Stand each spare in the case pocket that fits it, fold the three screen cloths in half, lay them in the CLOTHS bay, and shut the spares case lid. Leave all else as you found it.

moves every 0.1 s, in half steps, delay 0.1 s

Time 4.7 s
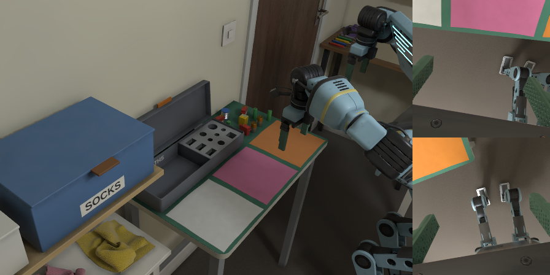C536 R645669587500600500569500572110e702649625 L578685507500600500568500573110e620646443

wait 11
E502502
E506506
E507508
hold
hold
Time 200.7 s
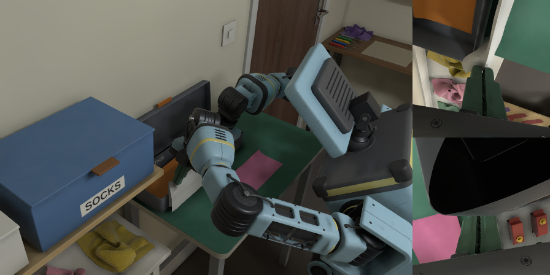C536 R516713520477597505422478558002e586670568 L488713483465593487579521442002e528670417

R471518528504500505500 L469518524505500507500
R472518525503500503500 L470520522
R473518523503500503500 L471520519502500504500
R475520522 L471518519
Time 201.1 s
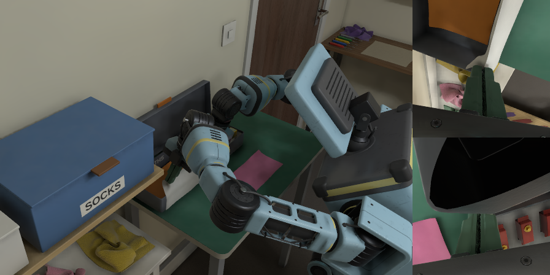C536 R509717525474596507422475558002e585672568 L482717488462592489578525442002e527673421

R475518522 L472518517501500502500
R474518520503500501500 L473520518501500502500
R474520520503500503500 L472520517502500504500
R476520519 L472520517
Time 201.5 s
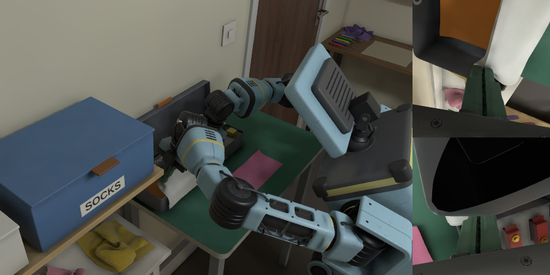C536 R504721529473596508422473557002e584675566 L477720492461591490577527442002e527675426

R476518519 L472520517501500502500e503506521
R478518519 L474520516
R479518518 L478518514
R479520516 L480520513
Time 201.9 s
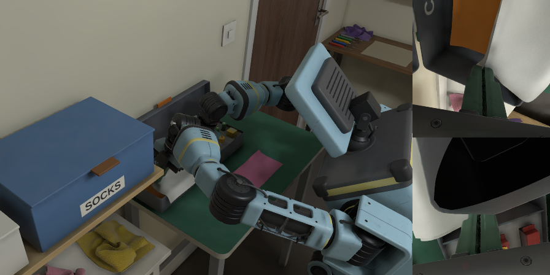C536 R499725533472596508423473557002e583678565 L472724496461591490577527442002e527677432

R480518515 L480518513
R480518515 L480518513
R481518517500502500500 L480518513500500500500
R482520514 L481520511499500498500
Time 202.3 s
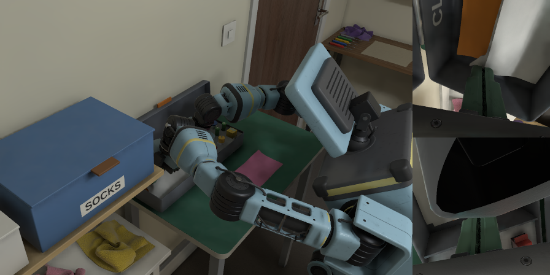C536 R496728536472596508423473558002e581681563 L468727499461591490577527442002e528680437

R484520514499500498500 L482520510
R484520514 L482518510
R486520513499500498500 L482520510497500499500
R485522511499500498500 L482520510
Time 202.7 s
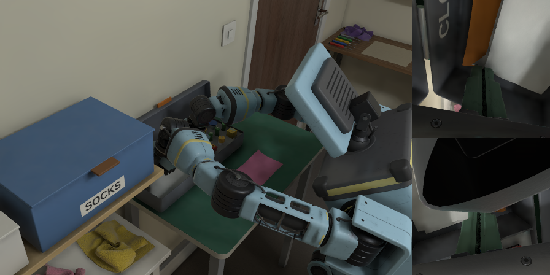C536 R492732538474596507422475558002e580684560 L464732501462592489578525442002e529683443

R485520511499500498500 L484520509497500499500
R487516510499500498500 L488516507
R492514508 L492512506
L495506502
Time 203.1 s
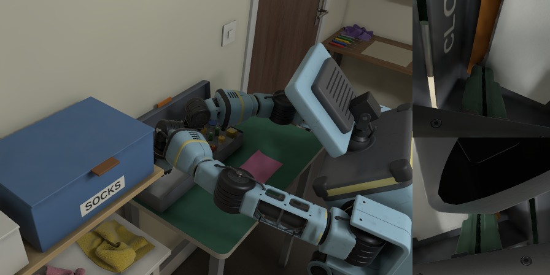C536 R490736540475597506422476558002e578687556 L462735503463592489578524442002e530686449

R499504503
hold
hold
L497498499
L497494499
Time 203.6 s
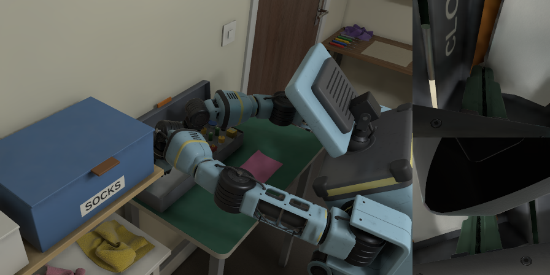C536 R489736540475597506422476558002e578687556 L461735503463592489578524442002e530686449

L498490501
L499488498
L499488498
L497488499
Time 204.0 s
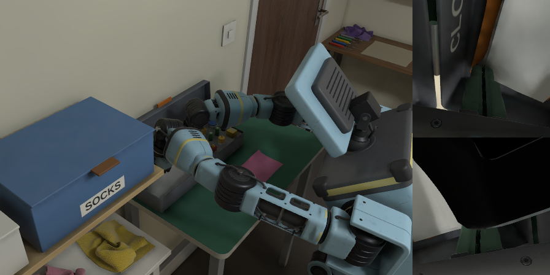C536 R489736540475597506422476558002e578687556 L461733503463592489578524442002e531685450

L498490501
L498492501
L497494499
hold
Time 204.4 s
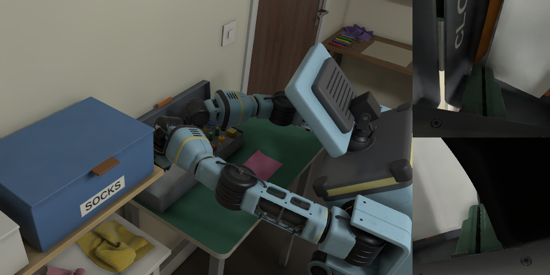C536 R489736540475597506422476558002e578687556 L461732503463592489578524442002e531685451

L499498498
hold
R501500502502500499510 L499498498500498500505
R499500503502500499504
R496498502500500500504 L498500501500500500506
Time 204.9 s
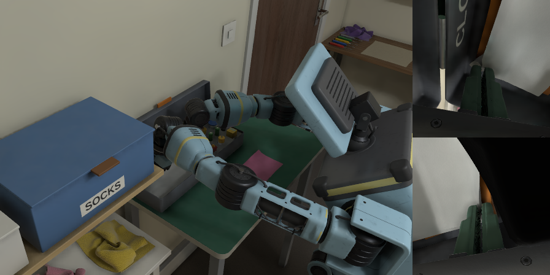C536 R489736541475597506422476558003e578687556 L461731503463592488578524443008e531685451

L499500503
R498498501500500500507 L499498503500500500504
R496498502 L497498503
R495496502500500500503 L497498503500500500503
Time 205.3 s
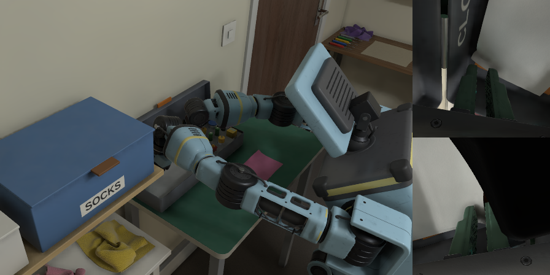C536 R489736541475597506422476558012e578687554 L461731503463592488578524442012e532685452

R496494502 L497498503
R497492503 L496494502
R495488504 L497492503
R495484504 L495490504
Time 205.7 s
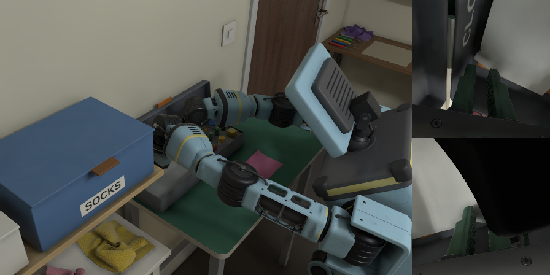C536 R488733542475597506422476558015e577686552 L460730504463592488578524442015e533685454

R496480502 L497488503
R496480502 L498486501
R500478500501500502500 L500486500501500502500
R504478498 L502486499
